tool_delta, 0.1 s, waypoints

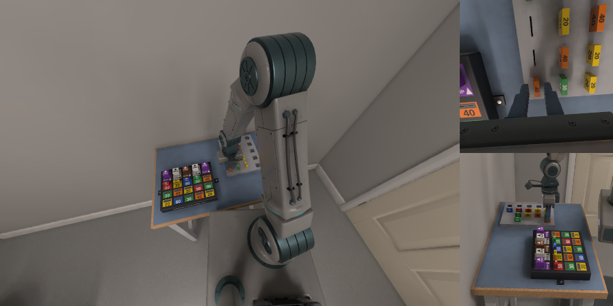R 0 663 397, 0 100 0, 97 0 23, 23. Camera 710, 0 81 59, 100 0 0

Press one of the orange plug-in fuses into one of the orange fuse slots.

R500500511500500498500
